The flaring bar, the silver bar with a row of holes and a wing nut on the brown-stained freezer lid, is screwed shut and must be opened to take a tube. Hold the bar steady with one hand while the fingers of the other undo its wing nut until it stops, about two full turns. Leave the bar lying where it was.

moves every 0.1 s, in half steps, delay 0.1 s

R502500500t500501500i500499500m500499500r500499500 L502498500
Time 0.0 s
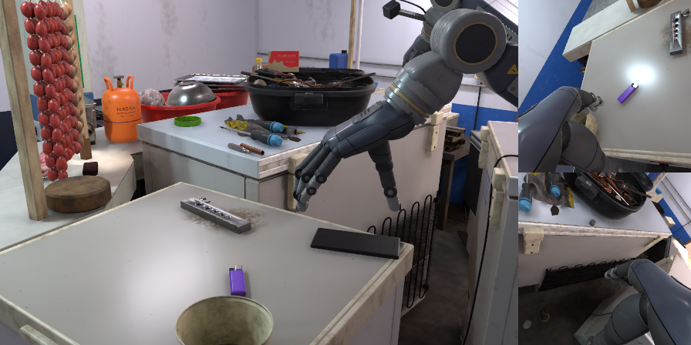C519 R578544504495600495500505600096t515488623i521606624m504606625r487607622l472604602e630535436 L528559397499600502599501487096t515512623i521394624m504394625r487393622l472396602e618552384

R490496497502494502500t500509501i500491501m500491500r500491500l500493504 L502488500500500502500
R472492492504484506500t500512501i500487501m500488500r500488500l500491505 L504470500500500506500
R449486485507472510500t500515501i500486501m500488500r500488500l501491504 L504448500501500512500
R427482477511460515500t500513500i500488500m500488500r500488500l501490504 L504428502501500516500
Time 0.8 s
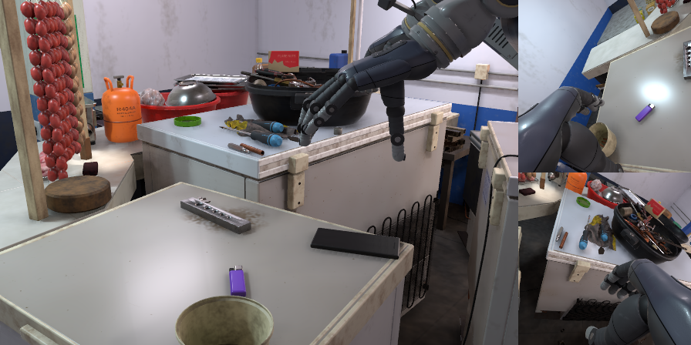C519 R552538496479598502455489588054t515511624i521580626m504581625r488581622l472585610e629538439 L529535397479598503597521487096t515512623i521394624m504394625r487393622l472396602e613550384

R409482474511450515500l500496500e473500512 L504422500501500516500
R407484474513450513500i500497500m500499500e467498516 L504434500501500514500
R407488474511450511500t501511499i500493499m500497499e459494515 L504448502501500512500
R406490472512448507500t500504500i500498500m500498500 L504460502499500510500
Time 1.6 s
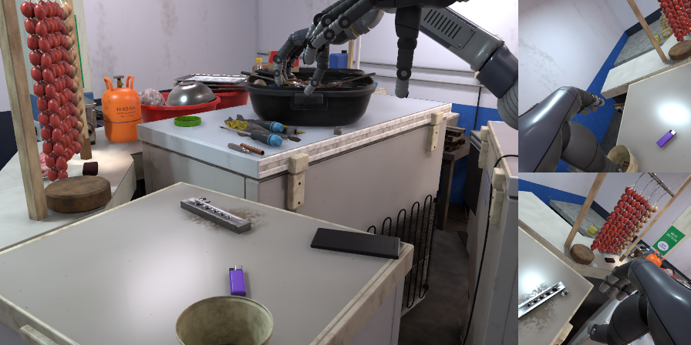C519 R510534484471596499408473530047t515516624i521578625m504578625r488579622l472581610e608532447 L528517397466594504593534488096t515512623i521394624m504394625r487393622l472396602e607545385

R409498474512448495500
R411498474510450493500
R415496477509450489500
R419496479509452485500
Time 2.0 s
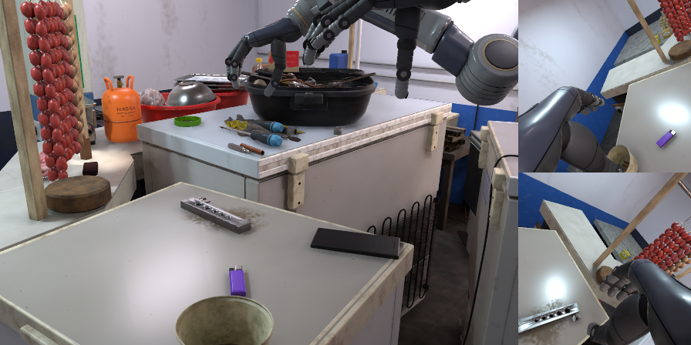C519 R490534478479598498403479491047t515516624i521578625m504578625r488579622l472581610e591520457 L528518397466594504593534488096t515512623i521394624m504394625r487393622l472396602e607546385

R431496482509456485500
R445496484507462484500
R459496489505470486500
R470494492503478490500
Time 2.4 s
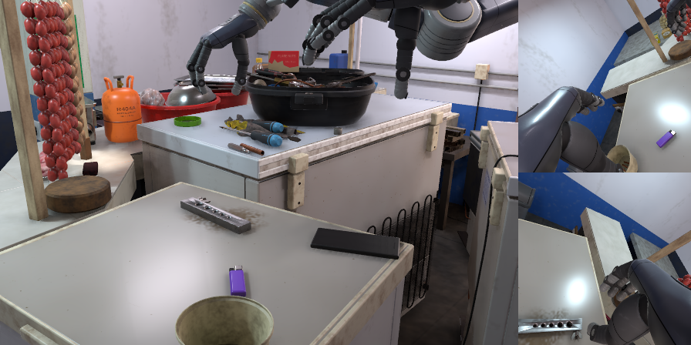C519 R478534475493600499408493463047t515516624i521578625m504578625r488579622l472581610e578502472 L528518397466594504593534488096t515512623i521394624m504394625r487393622l472396602e607546385

R486494495502488496500
hold
hold
R504498498
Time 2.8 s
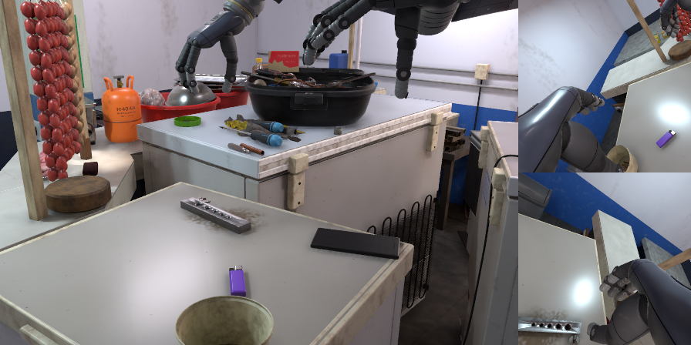C519 R475534474495600500410495458047t515516624i521578625m504578625r488579622l472581610e576496477 L529518397466594504593534488096t515512623i521394624m504394625r487393622l472396602e607546385

hold
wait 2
R508496501 L504496502
hold
L504498500
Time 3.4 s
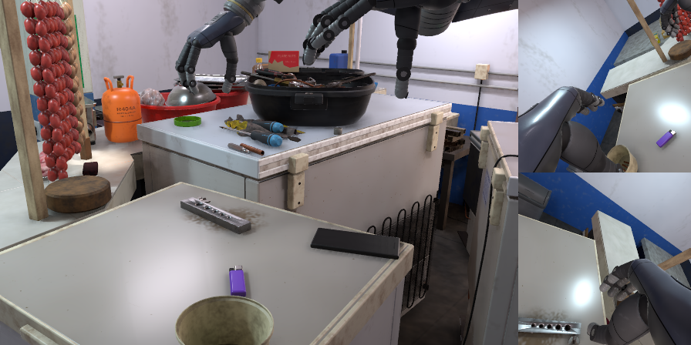C519 R476533474495600500410495458047t515516624i521578625m504578625r488579622l472581610e576497476 L529517397466594504593534488096t515512623i521394624m504394625r487393622l472396602e606545385

hold
hold
R504500502
R504506500e498498506 L504506500e500506500
R506514500e498508506 L504516500e500516500
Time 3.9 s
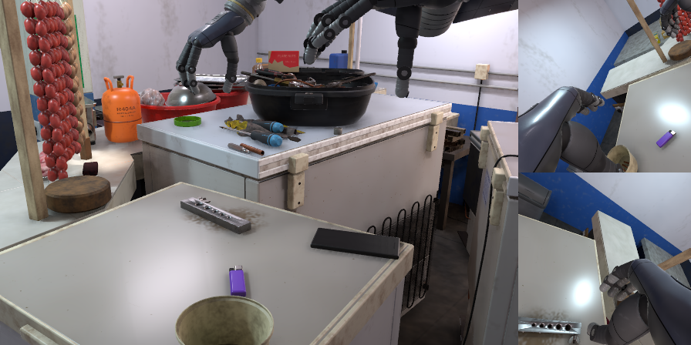C519 R476534474495600500409495458047t515516624i521578625m504578625r488579622l472581610e576497476 L529518397466594504593534488096t515512623i521394624m504394625r487393622l472396602e607546385

R506524498500498500500e498522506 L502526500e498528500
R504536500e498532506 L502536500e498536500
R504546500e498538506 L502544500e502542500
R504548500e500542506 L502548500e506546500
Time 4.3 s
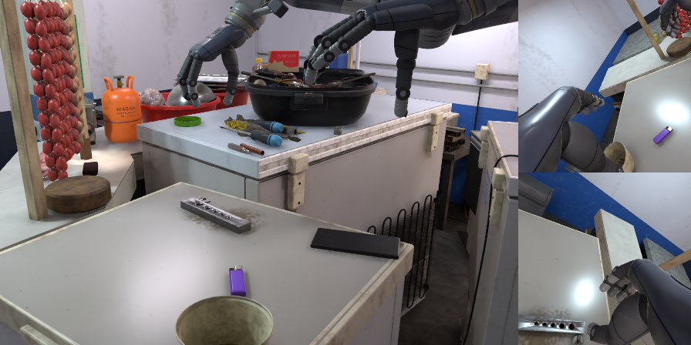C519 R476542474495600500410495457047t515516624i521578625m504578625r488579622l472581610e576504476 L529526397466594504593534488096t515512623i521394624m504394625r487393622l472396602e607554385

R504546500e500542506 L502548500e504544500
R504542500e498538506 L502542500e500542500
R504540500e498536504 L502540500e498540500
R504540500e498538504 L502540500e498540500
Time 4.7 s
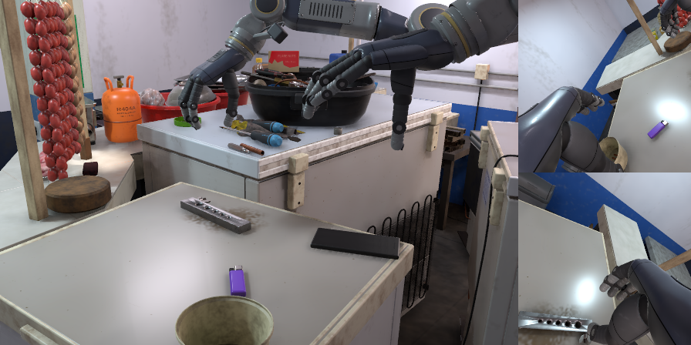C519 R476552474495600500410495457047t515516624i521578625m504578625r488579622l472581610e576514476 L529536397466594504593534488096t515512623i521394624m504394625r487393622l472396602e608563385

R504540500e500540506 L504542500e500542500
R504540500e500540506 L504540500e500542500
R506538500e498538504 L502538500e496540500
R506542500e500540504 L502540500e498542500
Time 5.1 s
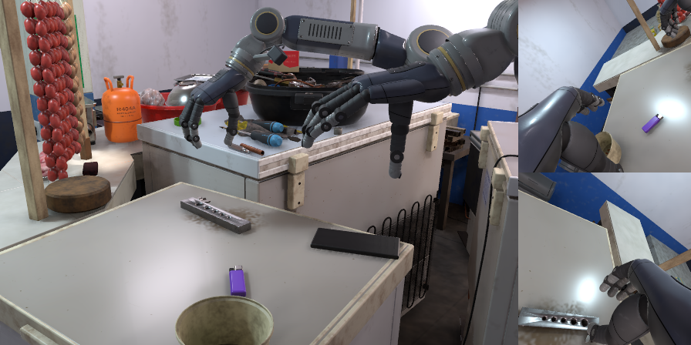C519 R476561474495600500410495457047t515516624i521578625m504578625r488579622l472581610e576523476 L529545397466594504593534488096t515512623i521394624m504394625r487393622l472396602e608573385

R504542500e500538506 L502542500e500542500
R504540500e498536506 L502540500e500540500
R504536500e498536506 L502538500e498540500
R504538500e498538506 L502540500e498540500
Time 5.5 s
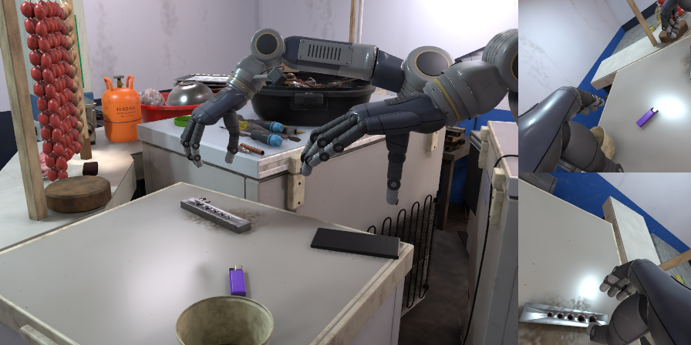C519 R476571474495600500410495457047t515516624i521578625m504578625r488579622l472581610e576532476 L529554397466594504593534488096t515512623i521394624m504394625r487393622l472396602e608582385

R504538500e498538506 L502538500e498540500
R504538500e498536504 L502538500e498538500
R504538500e498536504 L504538500e498540500
R504534500e498536504 L504536500e494538500
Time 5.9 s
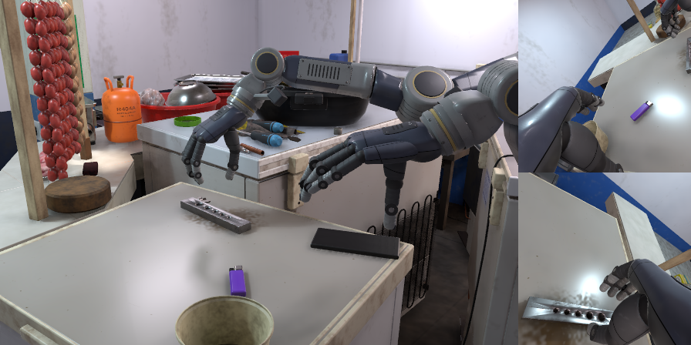C519 R476580474495600500410495457047t515516624i521578625m504578625r488579622l472581610e576541476 L529563397466594504593534488096t515512623i521394624m504394625r487393622l472396602e608591385

R504526500e498530506 L502526500e488532501
R504514500e498516506 L502514500e492518501
L502504500
hold
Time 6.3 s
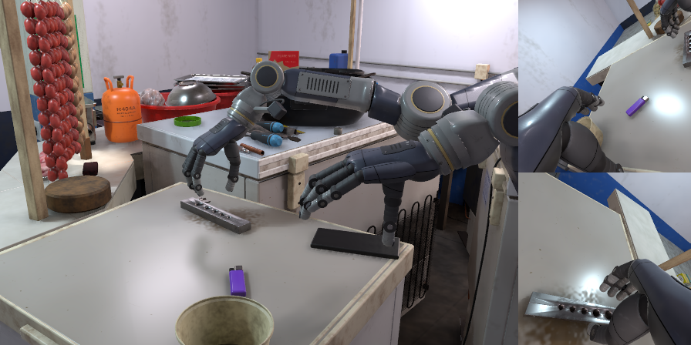C519 R476583474495600500410495457047t515516624i521578625m504578625r488579622l472581610e576546476 L529567397466594504593534488096t515512623i521394624m504394625r487393622l472396602e606595385

R504500498
hold
hold
R504508500
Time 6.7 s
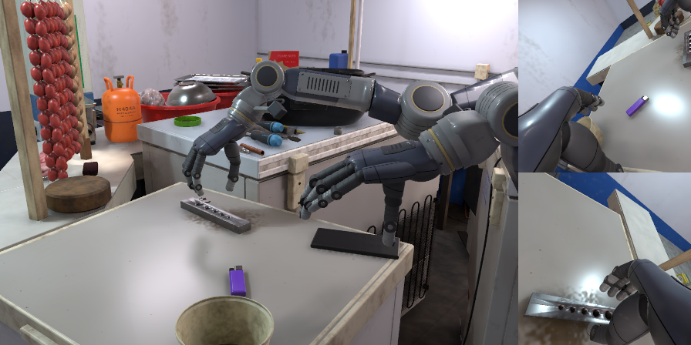C519 R476584474495600500410495457047t515516624i521578625m504578625r488579622l472581610e576546476 L529567397466594504593534488096t515512623i521394624m504394625r487393622l472396602e607595385

R502520498
R502530498
R502536500
R502536500
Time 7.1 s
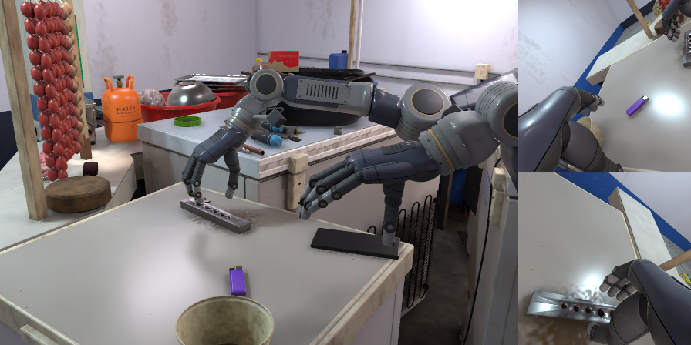C519 R475590474495600500410495457047t515516624i521578625m504578625r488579622l472581610e576548477 L529567397466594504593534488096t515512623i521394624m504394625r487393622l472396602e607595385

R502532500
R504524498
R504516498
R504508500
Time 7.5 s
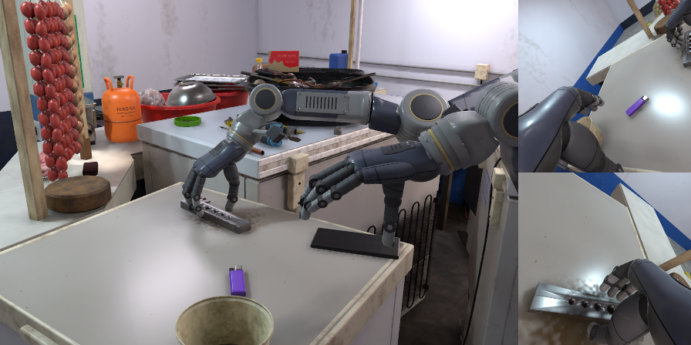C519 R475595474495600500410495457047t515516624i521578625m504578625r488579622l472581610e577550478 L529567397466594504593534488096t515512623i521394624m504394625r487393622l472396602e607595385

R504502500500502500500
hold
R504498500500500500500r500499500
hold
Rt500504500i500496500m500496500l500497500
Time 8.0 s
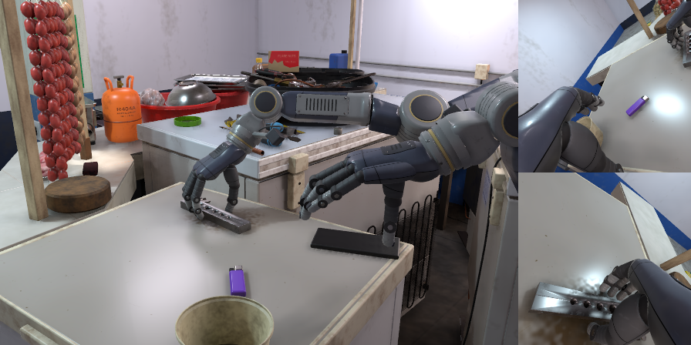C519 R475596474495600500410496457047t515516624i521578625m504578625r488580622l472581610e577550478 L529567397466594504593534488096t515512623i521394624m504394625r487393622l472396602e607595385

R504502500t500508500m500498500l500496500
R506504500t501521496i500490498m500495499r500497500
R506506502t502530491i500484496m500492498r500496499
R504508502t500496500i500502500m500499500r500494500
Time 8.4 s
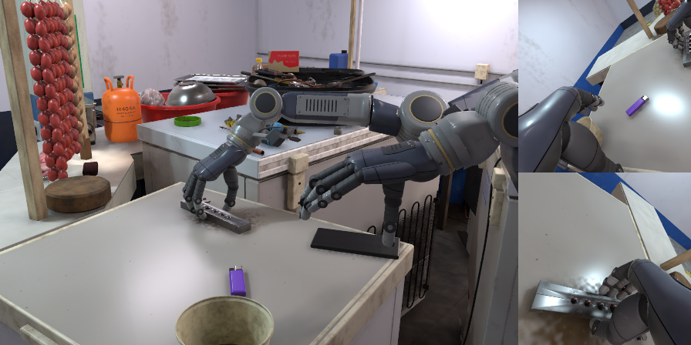C519 R475597474495600500410495457031t515526623i521569624m504575625r488580622l472577609e577551478 L529567397466594504593534488096t515512623i521394624m504394625r487393622l472396602e607595385

R504508500t500491501r500493500
R504510500t499491502i500507502r500493500
R504500500500500500500t500492502i500503501r500493499
Ri500500501
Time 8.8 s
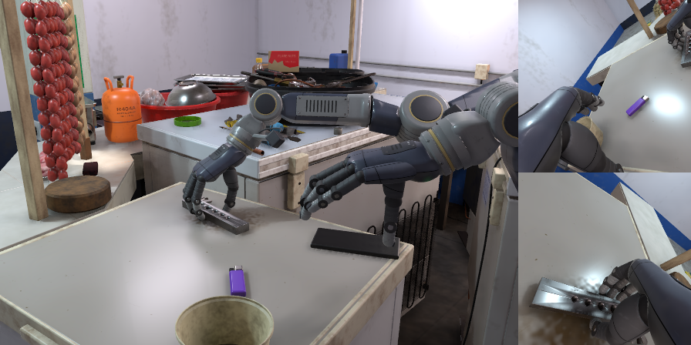C519 R475597474495600500410495457040t515520624i521576626m504574625r487576622l472577610e577551478 L529567397466594504593534488096t515512623i521394624m504394625r487393622l472396602e607595385

Rt500494501i500499500r500495499
Rt500496500
hold
hold
R506502500500500498500t500498500i500498500
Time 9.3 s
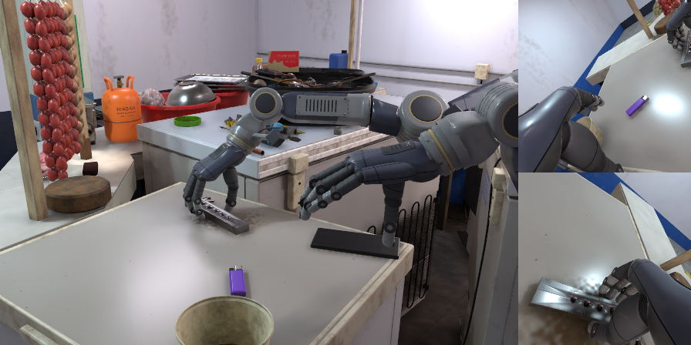C519 R475596474495600500410495457042t515517625i521575626m504574625r487573621l472577609e577551478 L529567397466594504593534488096t515512623i521394624m504394625r487393622l472396602e607595385

R506504500t500505500i500494500m500496501r500499500l500496500
Rt500506500i500494500r501500500
R506504502i500493500m500495500l500496500
Rt500506500i500493500m500494500l500495500
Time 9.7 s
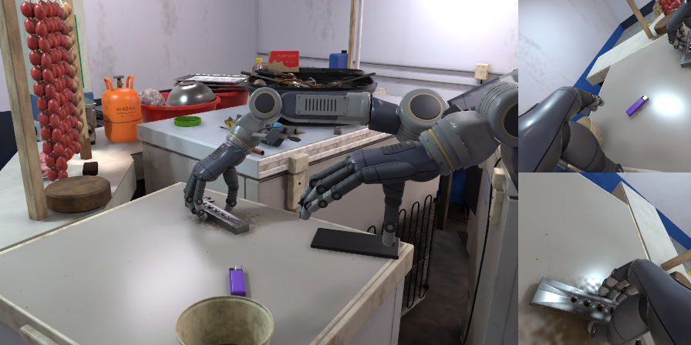C519 R475596474496600500410496457035t515520625i521569626m504571626r488574622l472574610e577550479 L529567397466594504593534488096t515512623i521394624m504394625r487393622l472396602e607595385

Rt500507499i500493499m500499499r499500500
Rt500503499i500498499m500498499l500494500
Rt501516496i500492497m500495498r500498500l500493500
Rt503530491i499485495m500491497r501496499 Li499500500m500507500r500502500
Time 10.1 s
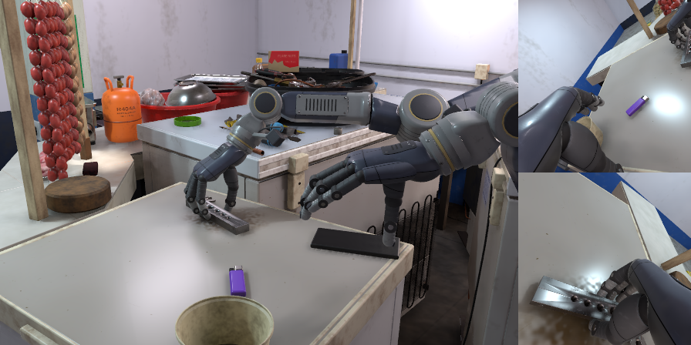C519 R475597474496600500410496457031t515521625i521565626m504570625r487574622l472568610e577550479 L529567397466594504593534488096t515512623i521394624m504394625r487393622l472396602e607595385

Rt504539485i499480493m500488496r501495499 Li497500500m500533494r500520501l501508504
Rr500495499 Li495500500m501555473r501551487l503537506
Ri499480492 Li495500500m502550457r502562457l507561486
Rl500499500 Lm502527461r502541448l506553460
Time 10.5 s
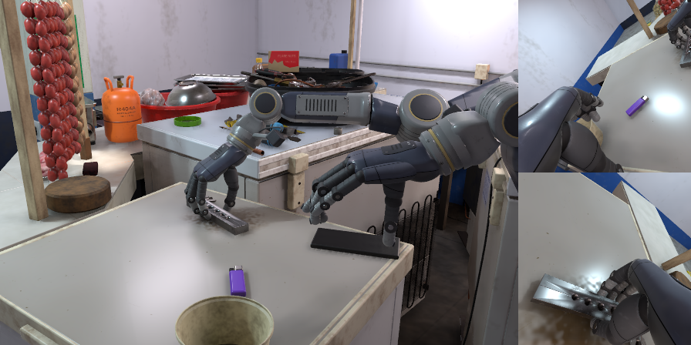C519 R476597474496600500410496457027t515524624i522564625m504569625r488573621l472563610e577550479 L529567397466594504593534488079t515512623i517395624m505441609r488433616l474422609e607595385

Ri498479492m501488496r500495499 Lr502514463l504526456
Lm500503492r501501487l500503474
Lm500500495l500500492
Lr500500496l501500495
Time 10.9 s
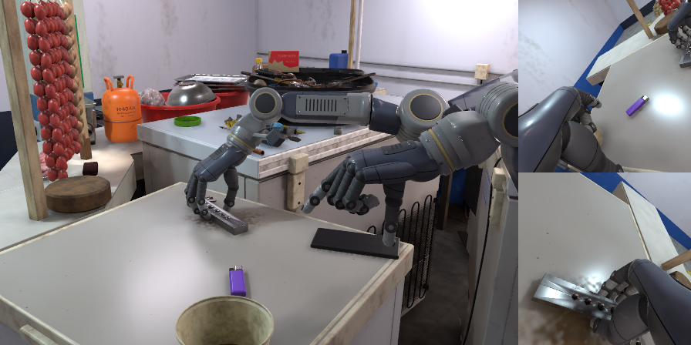C519 R476597474496600500410496457027t514524624i520564625m504568625r487572621l472562609e577550479 L529567397466594504593534488071t515512623i515395624m506457578r490460570l478461564e607595385

Ll501500496
Lr500500498l500499497
Lr500500499
hold
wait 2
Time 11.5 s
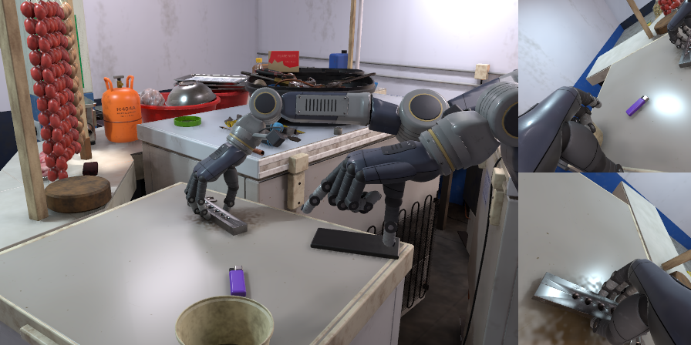C519 R476597474496600500410496457027t515524624i520564625m504568625r487572621l472562609e577550479 L529567397466594504593534488072t515512623i515395624m506456575r490460566l479461559e607595385

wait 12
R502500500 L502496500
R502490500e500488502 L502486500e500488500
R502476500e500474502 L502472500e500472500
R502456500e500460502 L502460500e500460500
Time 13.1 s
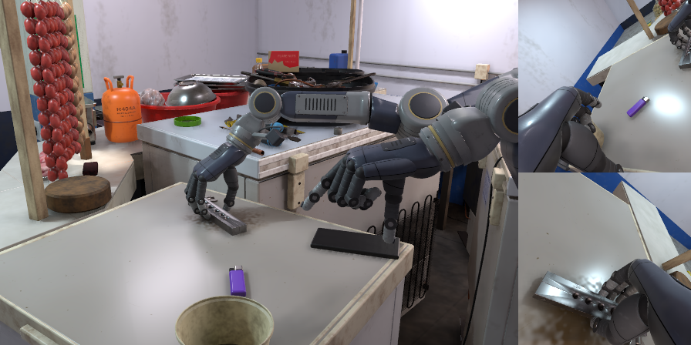C519 R475596474496600500410497457027t516525624i519565625m504567625r487570621l472562609e577548479 L528564397466594504593534488072t515512623i515395624m506456575r490460566l479461559e606592385

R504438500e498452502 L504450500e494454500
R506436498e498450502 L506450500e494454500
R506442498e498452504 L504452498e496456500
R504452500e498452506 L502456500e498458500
